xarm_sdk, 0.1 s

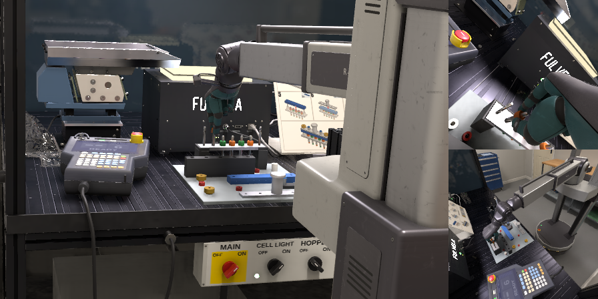R 897 118 115, 4 -7 -100, 100 0 4, 0, tips 16 37 122, 16 61 122, 7 33 70, -8 29 64, -17 31 56. Base. Camera -886 638 509, 93 -29 -23, -28 -96 6
arm.set_servo_cartesian([896.6, 118.5, 114.6, 177.5, 4.0, 90.0])
arm.set_gripper_position(0)
arm.move_thumb(16.4, 37.0, 121.9)
arm.move_index(16.3, 61.0, 122.1)
arm.move_middle(6.7, 32.6, 69.8)
arm.move_ring(-7.6, 29.0, 63.9)
arm.move_little(-17.1, 31.1, 56.3)
base.move(0.0, 0.0, 0.0)

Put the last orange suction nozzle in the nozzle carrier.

arm.set_servo_cartesian([897.2, 118.2, 105.4, 177.5, 4.0, 90.0])
arm.set_gripper_position(2)
arm.move_thumb(20.0, 69.0, 103.9)
arm.move_index(22.1, 28.2, 107.1)
arm.move_middle(6.6, 32.9, 69.2)
arm.move_ring(-8.0, 28.3, 62.6)
arm.move_little(-15.9, 31.5, 57.0)
base.move(0.1, 0.2, 0.0)
